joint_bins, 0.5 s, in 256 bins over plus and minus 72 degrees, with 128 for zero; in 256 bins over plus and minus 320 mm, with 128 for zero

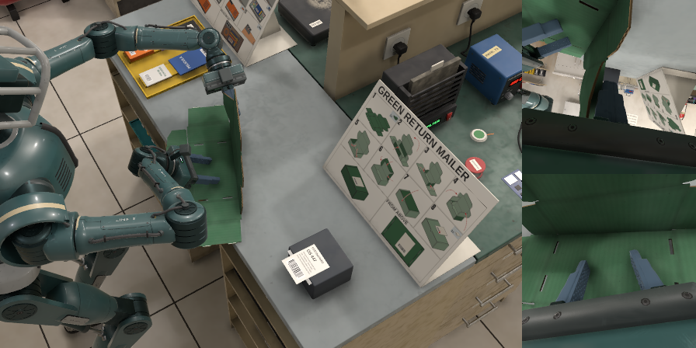R joints 87 18 -112 116 24 -89 113, 482 -30 878, 81 -2 -58, -3 -100 0, 60. L joints 77 30 -75 59 134 -67 105, 595 63 969, 0 -88 -48, 100 -1 0, 0. Torso joints 350. Base. Camera 247 -1022 2278, 21 54 -82, 93 -38 -1

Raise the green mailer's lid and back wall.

128 128 128 128 128 128 128 139 124 150 126 170 119 145 146 0 128 128 128 128
